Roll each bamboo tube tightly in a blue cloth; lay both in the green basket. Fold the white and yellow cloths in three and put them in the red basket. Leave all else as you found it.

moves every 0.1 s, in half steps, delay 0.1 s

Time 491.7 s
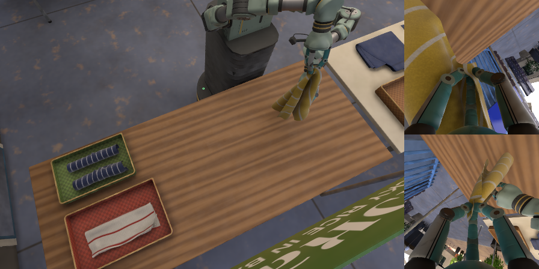C568 R608688392510589455567527569000t500494648i506507648m495507648e540658444 L627747387503567426600500503000t500509648i506495649m496495647e675707481

hold
hold
hold
hold
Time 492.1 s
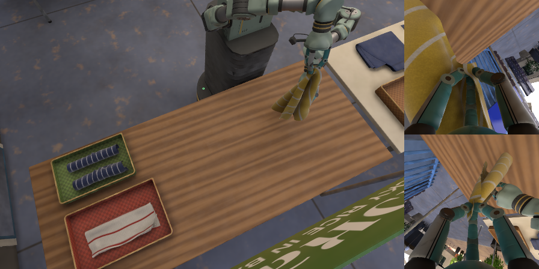C568 R608688392510589455567527569000t500494648i506507648m495507648e540658444 L627747387503567426600500503000t500509648i506495649m496495647e675707481

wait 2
R495498495498496502500 L508494501501504496500
R494498489497490506500 L520488500504510491500
R490500476497482507500 L539482499507516483500
R490502470494476509500 L549476499510520478500
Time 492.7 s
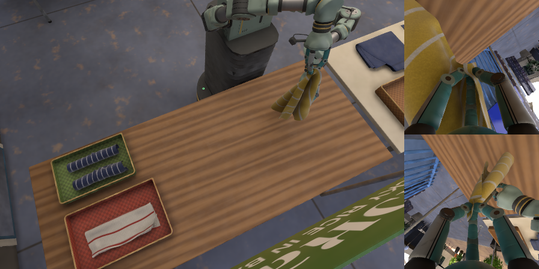C568 R608688391510589455565528570000t500494648i506507648m495507648e540658443 L628746387503568426600498502000t500509648i506495649m496495647e675707481

R489506461494472511500 L557472499513524474500
R487506459491468513500 L560466497514528470500
R486508457491466515500 L562462497514530470500
R486512455491464515500 L560458497514530468500
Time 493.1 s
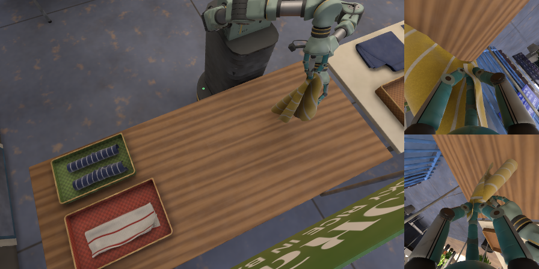C568 R607689386511588454553534578000t500494648i506507648m495507648e539661440 L636743387503572430598486489000t500509648i506495649m496495647e677703484

R486514455491464515500 L556456496514530468500
R484516454491466515500 L552452496514530468500
R484518454491466515500 L546450494514530468500
R484520454491466515500 L544448496514530468500
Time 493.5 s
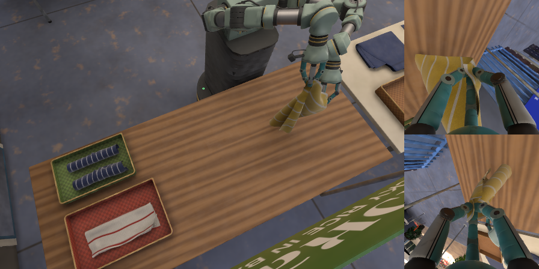C568 R605691378513587452534541585000t500494648i506507648m495507648e537665435 L645737386504576435591471472000t500509648i506495649m496495647e676697486

R486522455493464515500 L538446495516530468500
R486524455493464515500 L534446494516530468500
R486526455491464515500 L528444491515530466500
R486528455491466515500 L524444490515530466500
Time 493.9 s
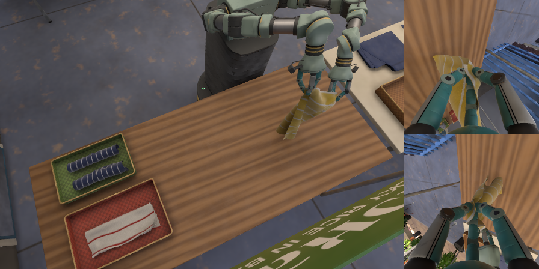C568 R603695371515586452514546587000t500494648i506507648m495507648e536670430 L652729385508580441580460455000t500509648i506495649m496495647e672691485

R486530455491466515500 L517440487515530466500
R486530457491466515500 L513440486514530468500
R486532457491464515500 L507438483514530468500
R486534457491466513500 L503440484514528468500
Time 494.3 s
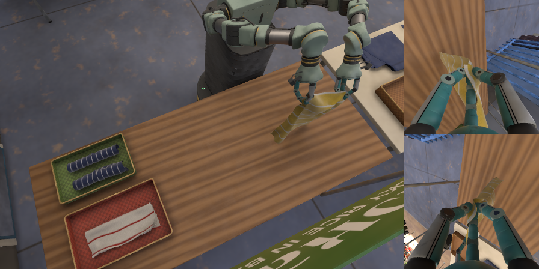C568 R602700363518585451494551586000t500494648i506507648m496507648e534675426 L656721383513583446563451440000t500509648i506495649m496495647e665684482

R487532459493468513500 L497444483514526470500
R489532463494472511500 L493450484511524474500
R490524470494476509500 L492458486510520478500
R492520478495480507500 L494468491507516483500
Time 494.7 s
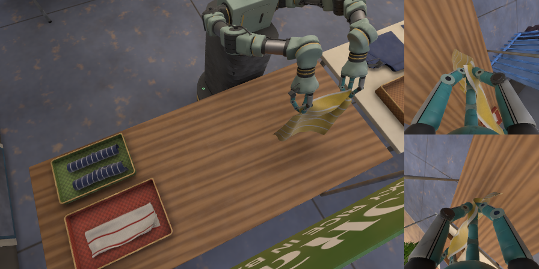C568 R600705356520585451475553581000t500494648i506507648m496507648e533681422 L656712380519585450545448428000t500509648i506495649m496495647e654680478

R494510489 L495480495504510489500
hold
R500500502
hold
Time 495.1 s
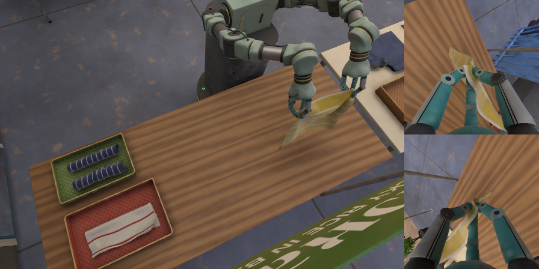C568 R599708353522585451466553578000t500494648i506507648m496507648e532683421 L656709378521585452535447423000t500509648i506495649m496495647e648679475

hold
hold
hold
L499498506
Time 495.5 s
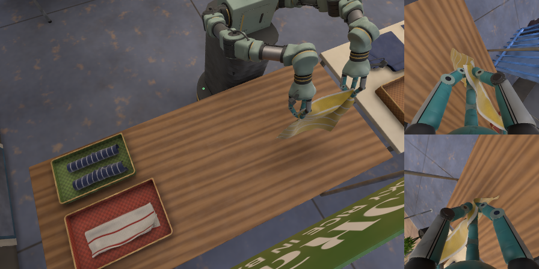C568 R599708353522585451466553577000t500494648i506507648m496507648e532683420 L656709378522585451535447423000t500509648i506495649m496495647e648679475

R499496506 L500498508
hold
hold
R499496506
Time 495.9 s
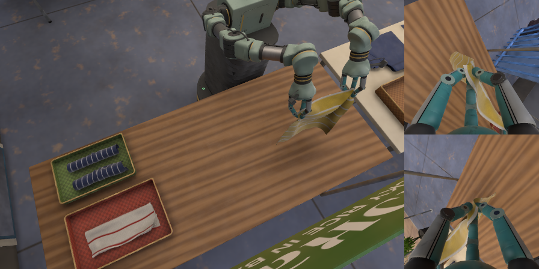C568 R599708353522585451466553578000t500494648i506507648m496507648e532683420 L656709378522585451535447423000t500509648i506495649m496495647e648679475

hold
hold
hold
hold
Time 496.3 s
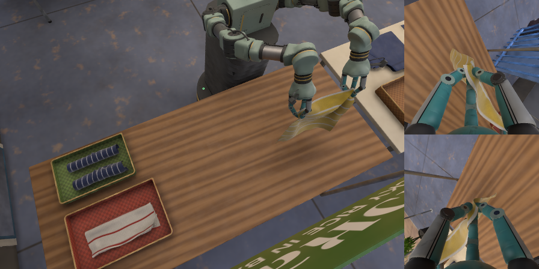C568 R599708353522585451466553578000t500494648i506507648m496507648e532683421 L656709378522585451535447423000t500509648i506495649m496495647e649679475

hold
hold
hold
hold
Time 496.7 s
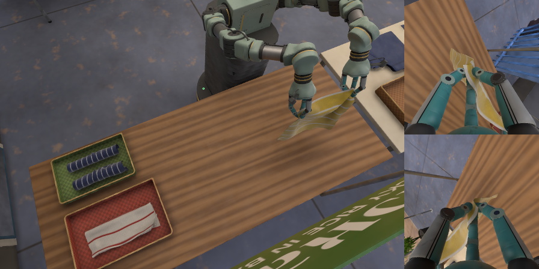C568 R599708353522585451466553578000t500494648i506507648m496507648e532683421 L656709378522585451535447423000t500509648i506495649m496495647e649679475

hold
hold
hold
hold
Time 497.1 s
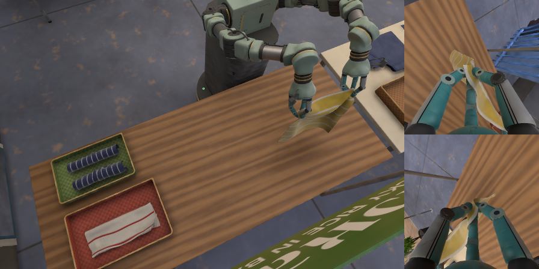C568 R599708353522585451466553578000t500494648i506507648m496507648e532683421 L656709378522585451535447423000t500509648i506495649m496495647e649679475

hold
hold
hold
hold
